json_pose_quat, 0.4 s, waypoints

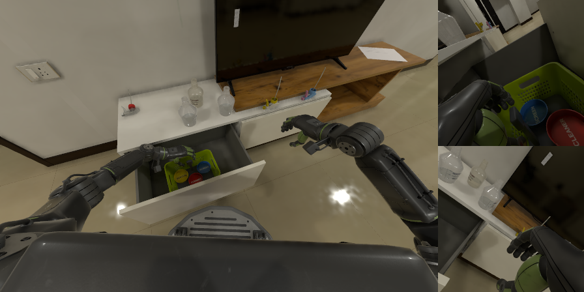R 447 -248 535, 24 9 -97, 90 34 26, 46, tips 15 17 124, 21 77 125, 4 77 126, -13 78 122, -28 80 109. L 480 187 252, 2 -35 -94, -49 82 -31, 55, tips 15 -11 124, 21 -82 125, 4 -82 125, -12 -83 122, -27 -84 109. Base. Camera 92 2 973, 57 2 -82, 4 -100 0
{"right": {"position": [0.447, -0.248, 0.535], "rotation": [0.073, 0.564, 0.815, 0.106], "gripper": 0.046, "thumb": [0.015, 0.017, 0.124], "index": [0.021, 0.077, 0.125], "middle": [0.004, 0.077, 0.126], "ring": [-0.013, 0.078, 0.122], "little": [-0.028, 0.080, 0.109]}, "left": {"position": [0.480, 0.187, 0.252], "rotation": [0.035, 0.249, -0.952, 0.173], "gripper": 0.055, "thumb": [0.015, -0.011, 0.124], "index": [0.021, -0.082, 0.125], "middle": [0.004, -0.082, 0.125], "ring": [-0.012, -0.083, 0.122], "little": [-0.027, -0.084, 0.109]}, "base": [0.000, 0.000, 0.000]}

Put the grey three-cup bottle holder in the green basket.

{"right": {"position": [0.446, -0.239, 0.534], "rotation": [0.071, 0.565, 0.816, 0.101], "thumb": [0.015, 0.017, 0.125], "ring": [-0.013, 0.079, 0.122]}, "left": {"position": [0.479, 0.187, 0.300], "rotation": [0.037, 0.250, -0.952, 0.172], "thumb": [0.015, -0.012, 0.124], "ring": [-0.012, -0.083, 0.121], "little": [-0.027, -0.084, 0.110]}}
